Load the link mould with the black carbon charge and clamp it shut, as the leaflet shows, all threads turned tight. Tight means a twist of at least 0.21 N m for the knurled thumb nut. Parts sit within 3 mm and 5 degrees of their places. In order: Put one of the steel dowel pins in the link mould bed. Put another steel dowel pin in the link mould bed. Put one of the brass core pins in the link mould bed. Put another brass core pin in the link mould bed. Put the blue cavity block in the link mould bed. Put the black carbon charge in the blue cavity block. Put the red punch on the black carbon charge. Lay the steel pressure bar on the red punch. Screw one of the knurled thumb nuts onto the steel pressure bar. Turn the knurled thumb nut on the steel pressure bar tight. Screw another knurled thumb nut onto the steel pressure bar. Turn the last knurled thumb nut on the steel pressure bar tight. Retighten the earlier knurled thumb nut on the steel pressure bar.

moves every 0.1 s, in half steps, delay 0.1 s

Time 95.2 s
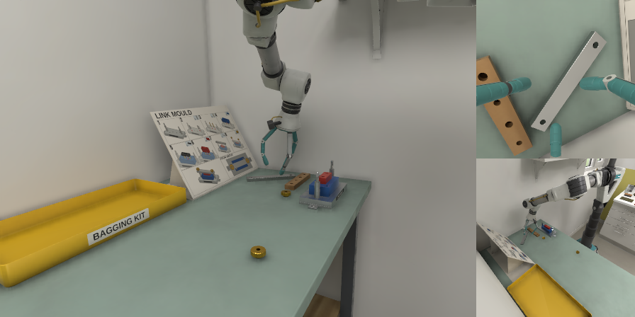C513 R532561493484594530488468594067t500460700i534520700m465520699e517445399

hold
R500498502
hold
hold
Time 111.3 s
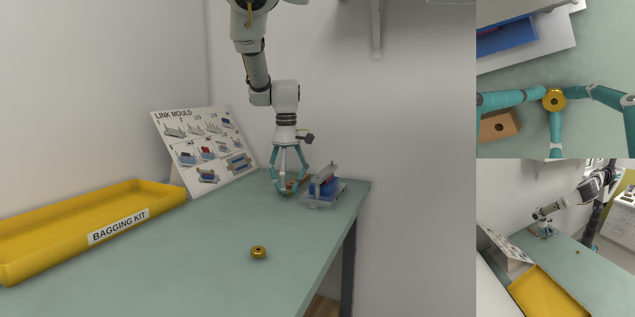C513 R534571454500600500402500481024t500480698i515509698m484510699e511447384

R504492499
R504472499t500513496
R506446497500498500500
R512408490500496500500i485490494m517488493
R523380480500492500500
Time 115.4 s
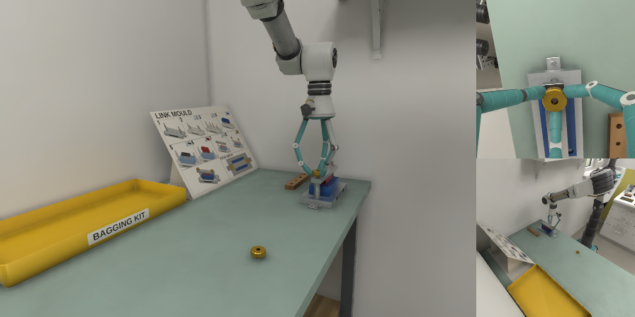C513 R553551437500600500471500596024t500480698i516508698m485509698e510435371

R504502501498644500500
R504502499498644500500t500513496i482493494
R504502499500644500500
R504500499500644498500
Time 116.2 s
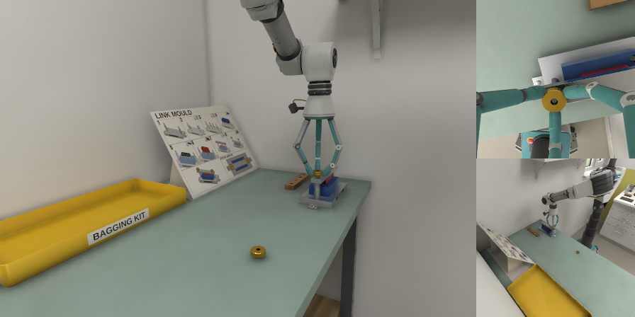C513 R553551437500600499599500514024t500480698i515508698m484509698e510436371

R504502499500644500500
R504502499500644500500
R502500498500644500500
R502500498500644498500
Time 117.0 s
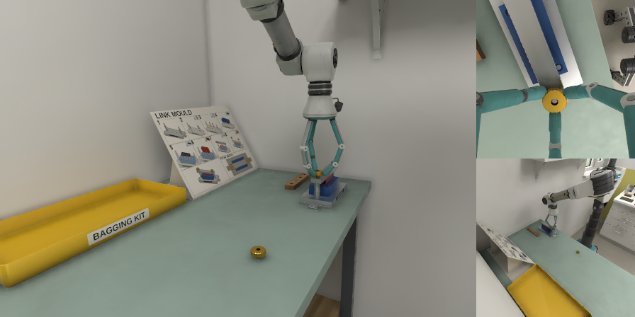C513 R553551436500600500503500400024t500481698i515509698m483509698e510436370

hold
hold
hold
R502498500
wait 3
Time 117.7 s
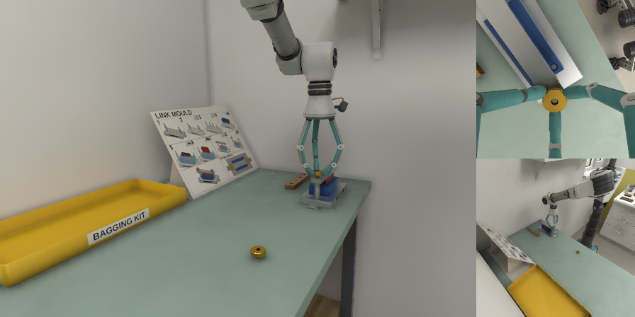C513 R553551436500600500490500401024t500481698i515509698m483509698e510436370

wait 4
Rt500511497i484492494m516490494
R504500499t500505499i492496498m508495498
R504502499500492500500t500499500i500500501m500500501
R504502499500454502500i501501500m499500500
R504502499500410502500t500499500i501501500m499500500
R502500500500376500500t500499500i502501499m499501499
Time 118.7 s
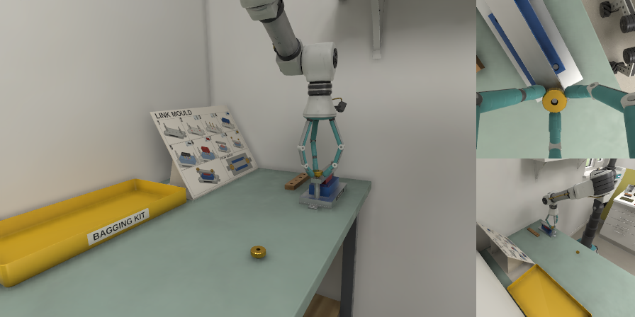C513 R553551436500600500513500401028t500479699i517510699m482510699e510436370

R502498500500364500500t500499500
R502496500500360500500
R504496499500360500500
R504496501500360502500t500501500
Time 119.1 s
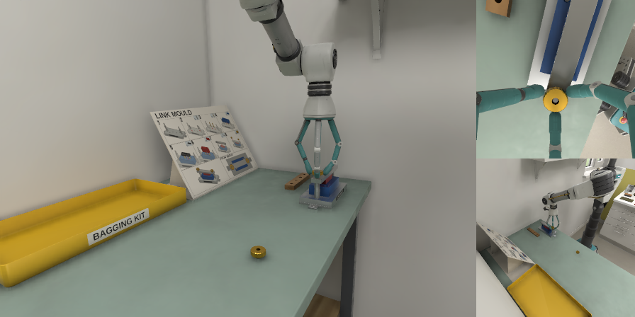C513 R553551436500600500575500434030t500478699i518511698m481510698e510437370

R502496500500360502500t500499500i502501500m499501500
R502496500502360502500e501498504
R502496500502360500500i502501501m498501501
R504496499502360500500t500499501
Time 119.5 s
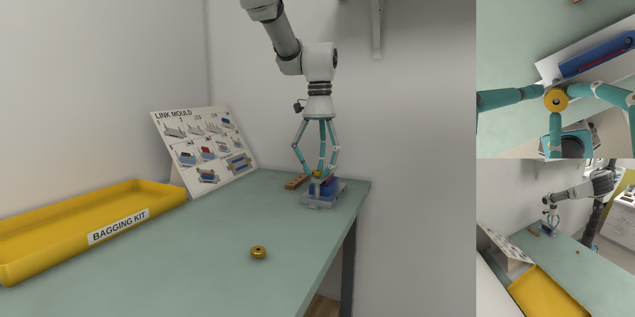C513 R553551436500600500599500513033t500477699i520512698m480511698e510437369

R504496499500360500500t500499501i501500501m499501501
R504498499500360500500
R504498499500360500500t500499500i501500500
R502498500500360500500
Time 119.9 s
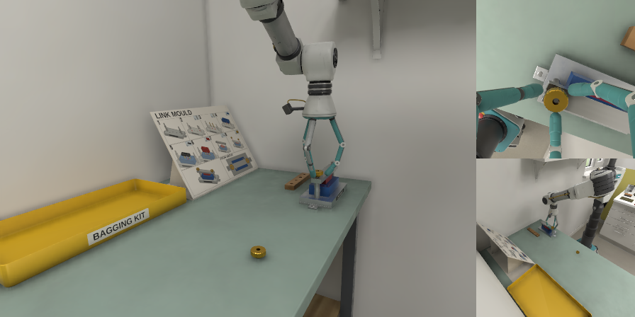C513 R553551436500600500557500582036t500476700i521512699m479512699e510437369

R502496500500358500500
R502498500500358500500e501500508
R504498499502360500500
R504498499502360500500
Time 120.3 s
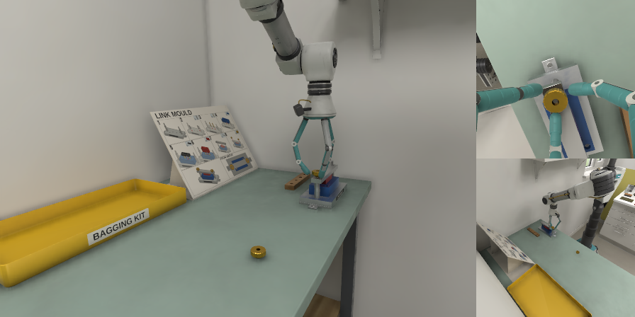C513 R552551436500600500475500597036t500475699i521512699m479512700e510437369

R504498499500360500500
R504498499500360500500
R504498499500360500500
R504498499500360500500
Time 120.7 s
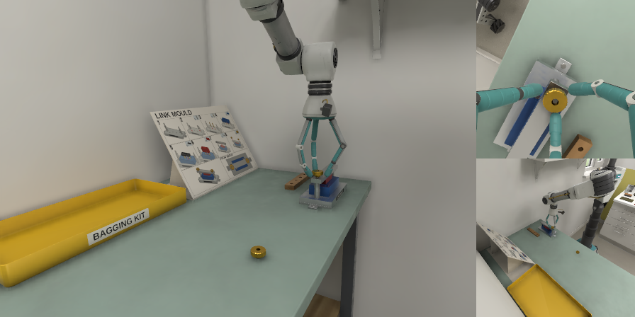C513 R553551436499600500407499536036t500475699i521512699m479512700e510437369

R502496500502360500500
R502498500502360500500e501500504
R502498500502368500500
R504498499500406498500
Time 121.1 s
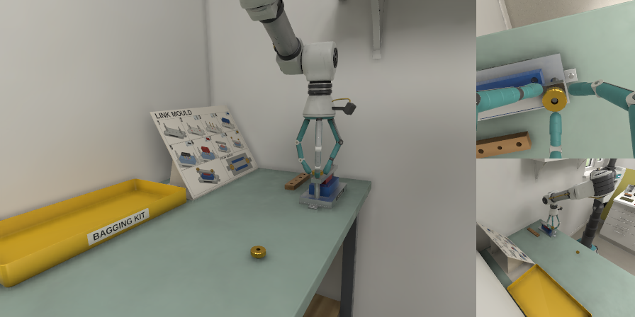C513 R552551436499600501407500464036t500475699i521512699m479512700e510437369

hold
R504498499500484500500
hold
hold
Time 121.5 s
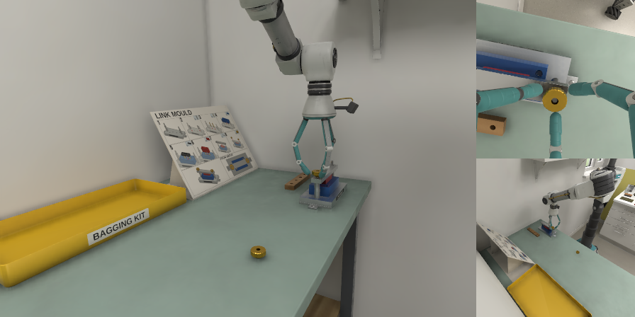C513 R553551436500600500422500437036t500475699i521512699m479512700e510437369

hold
R502496500500502500500t500503500i498499500m502499500
Rt500502499m503498499
R502498500498504500500t500507498i491495497m509495497
R504498501498512500500t500503500i497499500m502499500
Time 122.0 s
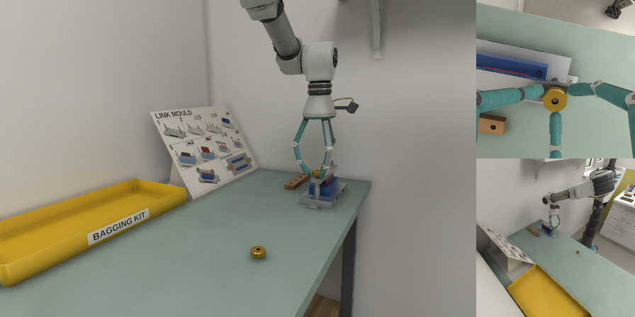C513 R553551436500600500422500438033t500477699i520511699m480511699e510437369

R504498501500548500500t500504500i495497499m505497499
R504498499500588500500t500508498i491495497m510494497
R502498500500620500500t500511496i485492494m515490494
R504498499500634500500i485493495
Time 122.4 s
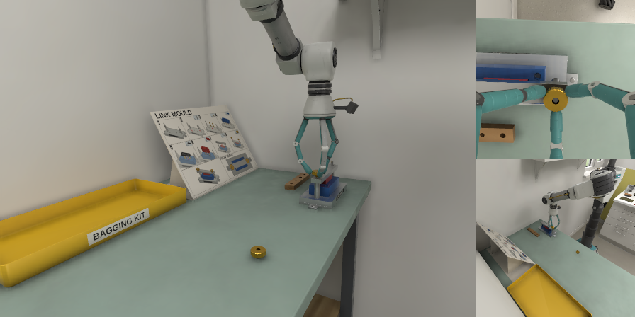C513 R553551436500600500409500458026t500480699i517509699m484510699e510437369

R504498499500638500500t500512496i484492495m516489494
R504498499500640500500t500512497
R502498500500640500500i483492495m516489494
R504498499500640500500t500513497m517489494
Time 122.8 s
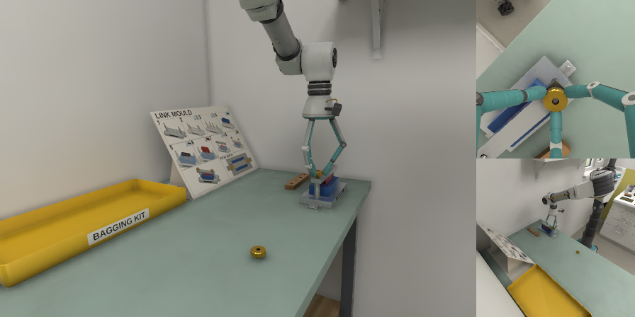C513 R553551436500600500407500538024t500481698i516509698m484510698e510437369

R504498499500640500500t500513496
R504498499500642500500i483491494m518488494
R504498499500642500500t500512496i484491494m516489494
R504498499500640500500
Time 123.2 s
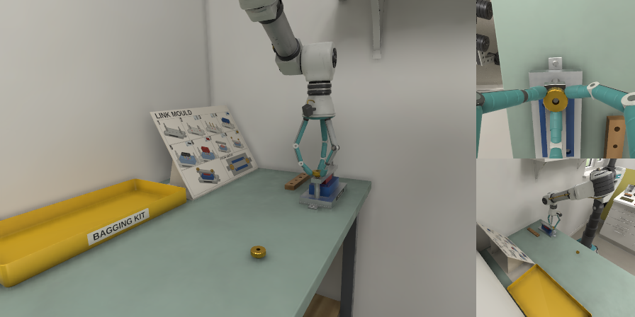C513 R553551436500600500467500594024t500482698i516510699m484510699e509438369

R504498499500640500500t500510497i485493495m514490494
R504498499500640502500m514490495e502498510
R504498499500640502500i486494495
R504498499500640500500
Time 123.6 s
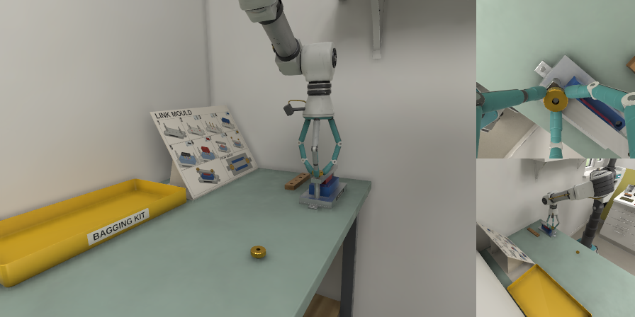C513 R553551436500600500549500587024t500481698i516509699m484510699e510438369

R504498499500640500500
R502498500500642500500
R504498499500642500500i485493495m515490494
R504498499500640500500
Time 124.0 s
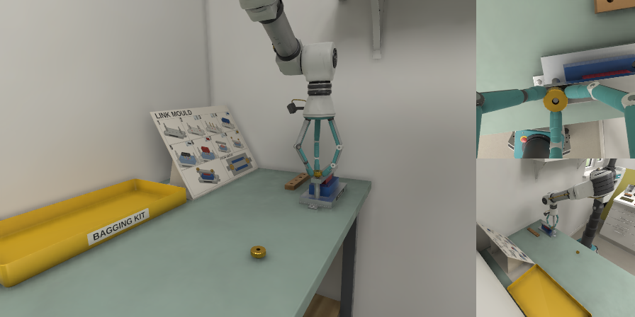C513 R553551436500600500598500522024t500481698i516510698m484510699e510437369

R504498499500640500500
R502498500500640500500
R504498499500640500500
R502498500500640500500
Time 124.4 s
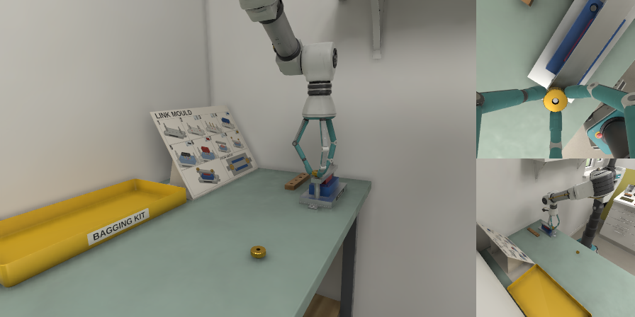C513 R553551436500600500581500441024t500481698i516509698m484509699e510437369

R502498500500640500500
R502498500500634500500
R504498499500594500500
R504498499500550500500
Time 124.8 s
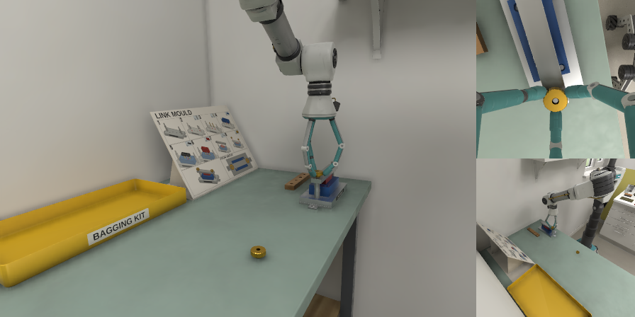C513 R553551436500600500511500401024t500481698i516510698m484509699e510438369

hold
hold
hold
R502498500500498500500t500508498i488495497m512492496
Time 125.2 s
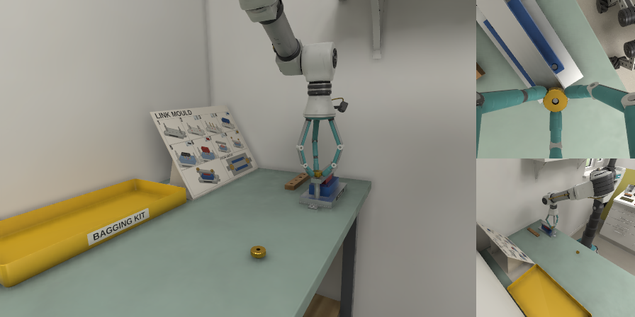C513 R553551436500600500489500401024t500481698i516510698m484509699e509438369

R502498500500490500500t500503499i496498499m504497499
R504498499500452500500t500499500i501500500m499500500
R504498499500408500500t500499500i501500500m499501500
R502498500500376502500t500498500i502500500m499502500e501498508
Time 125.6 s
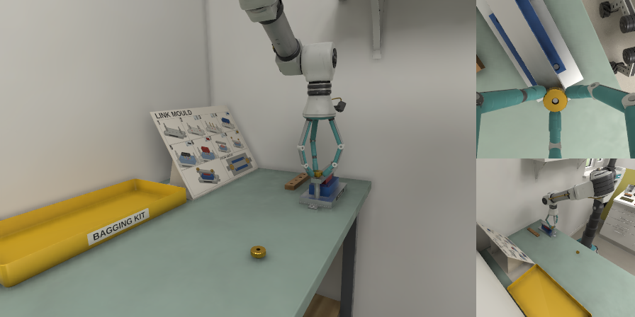C513 R553551436500600500504500400027t500480699i517511699m482509699e509438369

R502498500500364502500t500498500i502501500m499502500
R504498499500362500500
R504498499500360500500i501501500m499501500
R502498500500360500500t500499500i502501500m498501500
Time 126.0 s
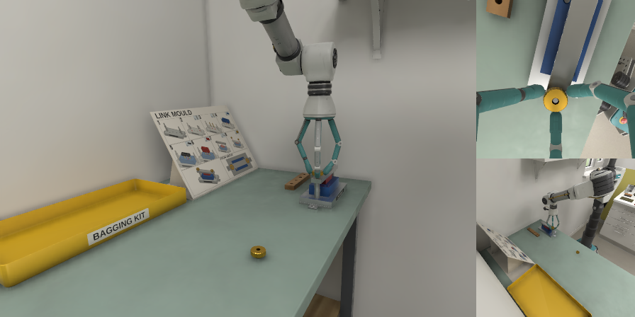C513 R553551436500600500575500434031t500478699i519511699m481511699e510437369

R502498500500360500500t500498500
R504498499500360502500
R504498499500360502500t500499501
R504496499500360500500t500499501i501500501e501500506
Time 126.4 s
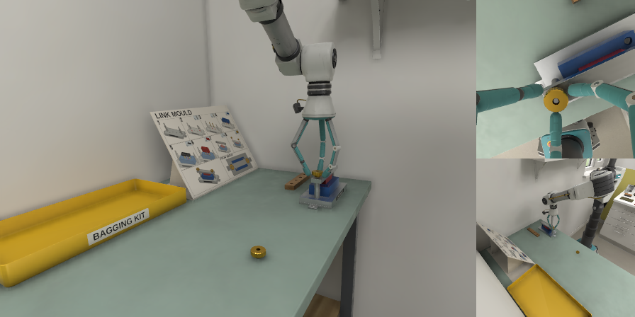C513 R553551436500600500599500512035t500476699i521512699m480512699e510438369

R504496501500360500500m499500500
R502498500500360500500
R502498500500360500500
R502498500500360500500
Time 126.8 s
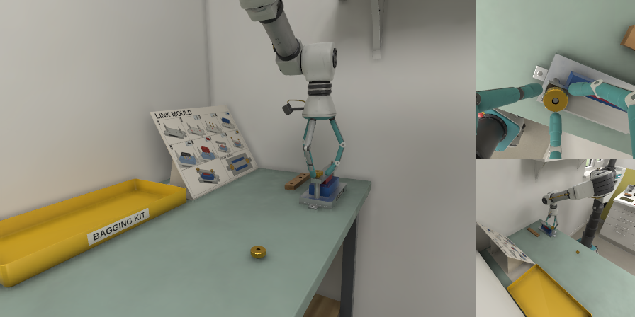C513 R553551436500600500557500582037t500475700i522512700m479512699e510437369

R504498499500358500500
R504498499500358500500
R504498499500360500500
R504498499500360500500
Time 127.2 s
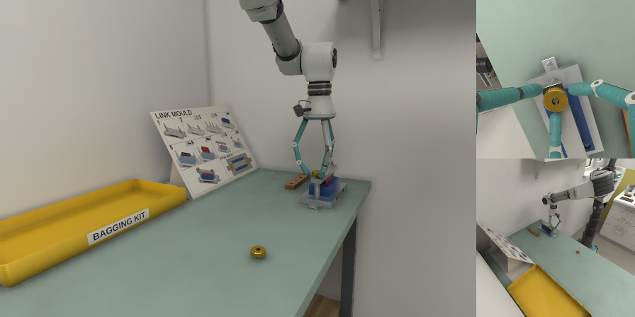C513 R553551436500600500475500597037t500475700i522512700m479512699e510437369

R504498499500360500500e501500508
R504498499500360500500
R504498499500360500500
R502498500500360500500
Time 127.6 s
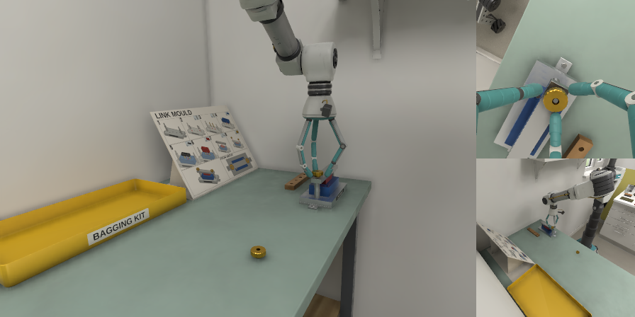C513 R553551436500600500411500546037t500475700i522512700m479512699e510437369

R502498500500360500500
R502498500500360500500
R504496499500368500500
R504496499500406500500
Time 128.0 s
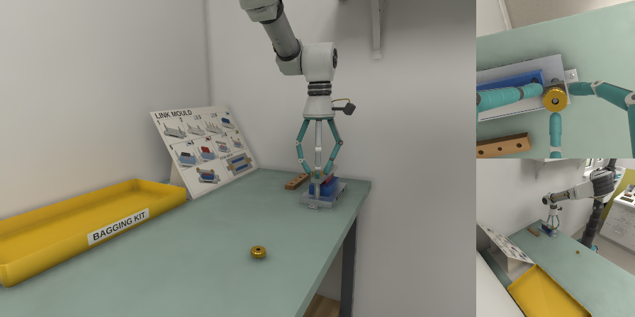C513 R553551436500600500407500464037t500475700i522512700m479512699e510437369

hold
R504498499500484500500
hold
hold
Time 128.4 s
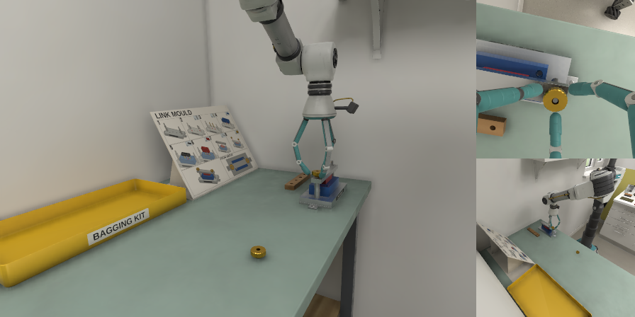C513 R553551436500600500422500437037t500475700i522512700m479512699e510438369

R502498502500502500500t500503500i497498500m502499500
R502500502i496498499
R502500500500504500500t500507498i490495497m509495498
R504498499500512500500t500502500i498499500m503499500
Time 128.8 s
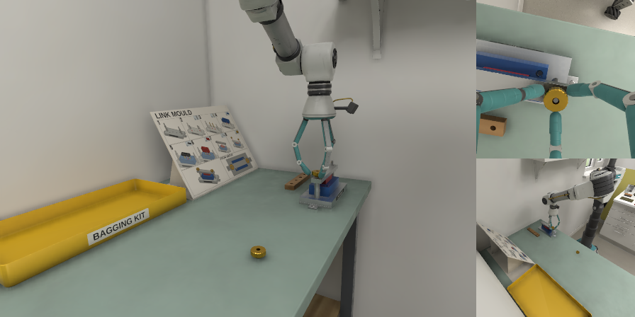C513 R553551436500600500422500438031t500478700i518511699m480511699e509438369

R504498499500548500500t500505499i494496499m505497499
R504498499500588500500t500509498i487493496m510494497
R504498499500620500500t500509497
R502498500500634500500t500506498i491496497m507495497
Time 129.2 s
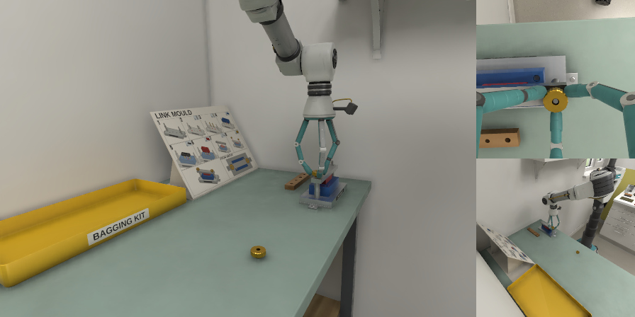C513 R553551436500600500406500467025t500481699i517508699m484510699e509438369

R502498500500638500500t500503499i494498498m504496498e501498508
R502498502500640500500t500501500i495499499m502497499
R504498501500640500500
R504498499500640500500t500504499i493498498m505496499
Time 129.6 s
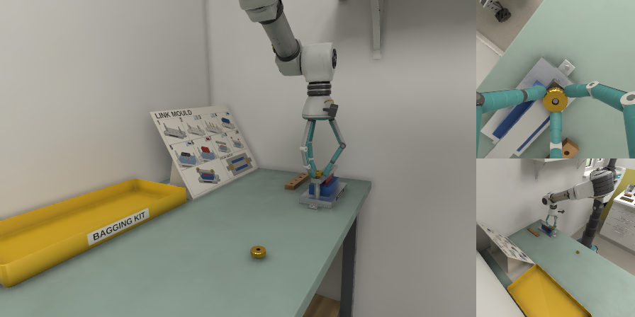C513 R553551436500600500412500547026t500480699i517509699m484510699e510437369

R504498499500640500500
R504498499500642500500i493499498m504496499
R504498499500642500500t500503499m503497498
R504498499500640500500t500502499i494500498
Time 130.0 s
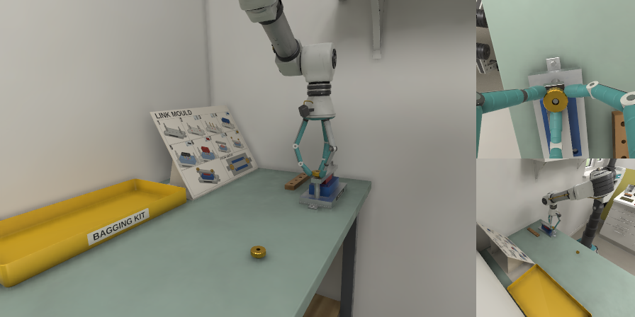C513 R553551436500600500488500599025t500481699i517509699m484510699e510438369

R504498499502640500500i495500499m502497499
R504498499502640500500t500504499i493498498m505496498
R504498499500640500500t500508498i488496496m509493497
R504498499500640500500i487495496m510493497
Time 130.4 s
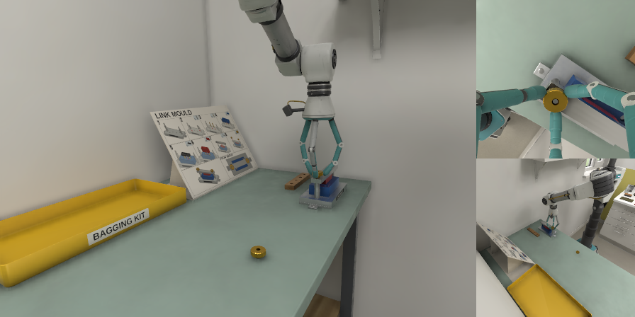C513 R553551436500600500557500582025t500481699i517509699m483510698e509438369

R504498499500640500500t500508498
R504496499500642500500e501496506
R504496499500642500500i489495497
R504498499500642500500t500507498i489496497m509494497
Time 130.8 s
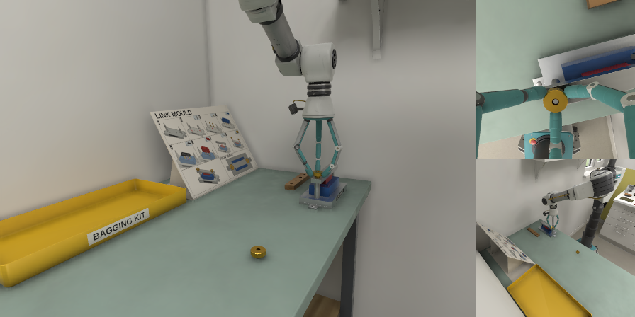C513 R553551436500600500599500511024t500481698i516509699m484510699e510438369

R504498499502640500500t500506498i490496497m508495497
R504498497502640500500i491497497m507495497
R502498498500640500500t500505499i492497498m507496498
R502498500500640500500m507495498
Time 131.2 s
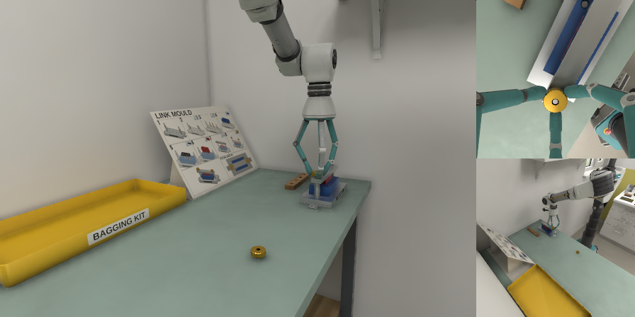C513 R553551436500600500574500433025t500481698i516509699m484510698e510437369

R502498500500640500500t500507498i489496496m509494497
R502498500500632500500m508494497
R502498500500594500500t500505499i491497497m507495498
hold
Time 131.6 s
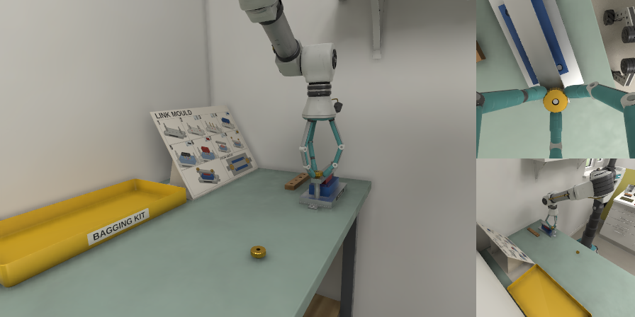C513 R553552436500600500502500400025t500481698i516509699m484510698e510438369

R504496499500516500500
hold
Rt500504499i492498498m506496498
Rt500503499i494498498m504497498
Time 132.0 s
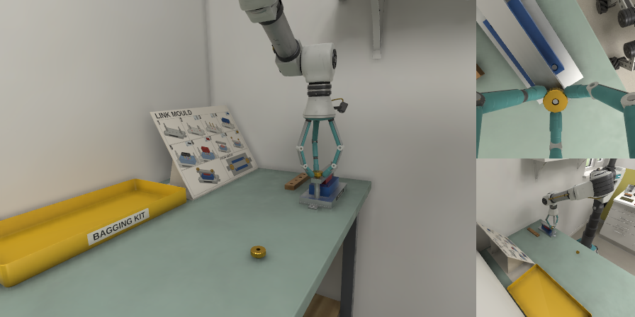C513 R553551436500600500489500401025t500481699i516509699m483510699e510438369

R502498500500498500500t500501500i498499500m501499500
R502498500500490500500t500499500i501500500m499500500
R502498500500452502500t500499500i501501500m499501500
R504498499500410502500t500498500i501501500m498501500e502498510
R504498499500378500500t500497500i502501500
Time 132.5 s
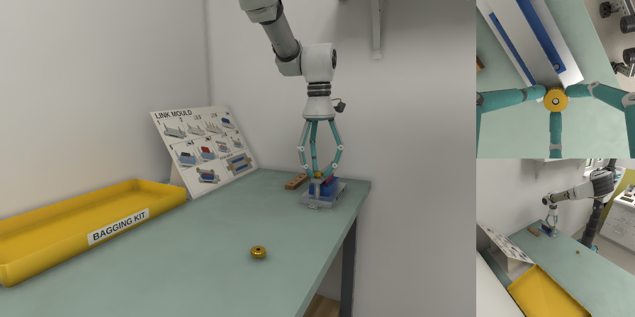C513 R553551436500600500513500401029t500479699i518511699m482511699e510437369

R504498499500364500500m498501500
R502498500500360500500i502501500
R502498500500360500500t500499500i502501500m498501500
R504498499500360500500
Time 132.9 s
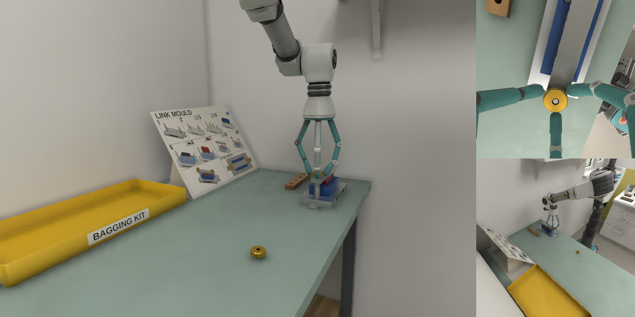C513 R553551436500600500575500434033t500477699i520511699m480512699e510437369

R504498499500360500500t500499500
R504498499500360500500
R504498499500360500500
R504496499498360500500e502498510
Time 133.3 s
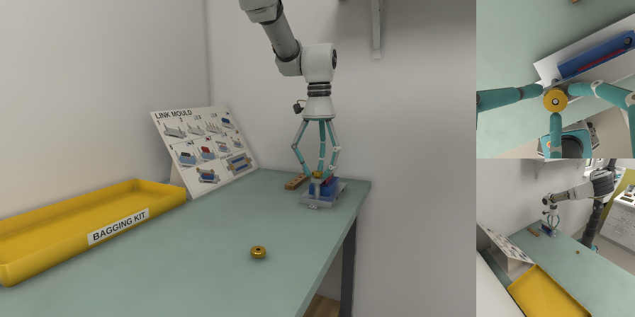C513 R553552436501600500599499513036t500476699i521512699m479512699e509438369

R504496499498360500500
R502498502498360502500
R502498500500360502500
R502498500500360502500
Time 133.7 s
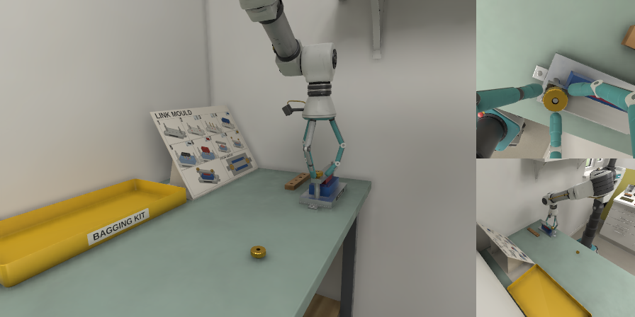C513 R553551436500600500557500582036t500476699i521512699m479512699e510437370

R504498499500358500500
R504498499500358500500
R504498499500360500500
R502498500500360500500
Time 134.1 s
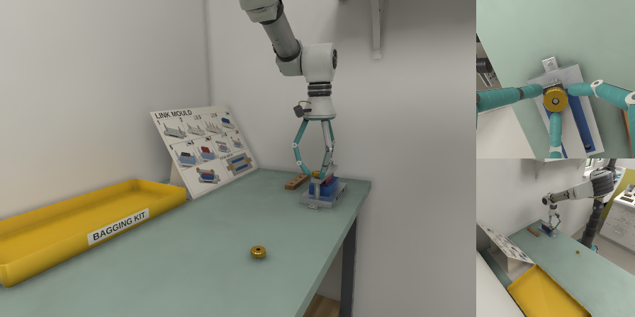C513 R553551436500600500475500597036t500476699i521512699m479512699e510437370

R504498499500360500500
R504498499500360500500
R504498499500360500500
R504498499500360500500e501500506
